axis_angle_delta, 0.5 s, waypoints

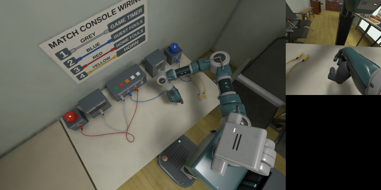R 355 -230 80, -24 -44 -87, -88 48 0, 12, tips 17 28 106, 18 66 107, 6 44 74, -10 40 66, -21 39 60. Base. Camera 254 189 1042, 29 -24 -92, -72 -70 -4

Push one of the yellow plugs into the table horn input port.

position: 0.0 0.0 0.0; rotation: -0.97 -0.01 0.22 0.1; gripper: 1.2; thumb: -0.1 0.0 -0.1; index: 0.0 0.0 0.0; middle: 0.0 0.0 0.0; ring: 0.0 0.0 0.0; little: 0.0 0.0 0.0
base: -3.9 -7.9 -7.3
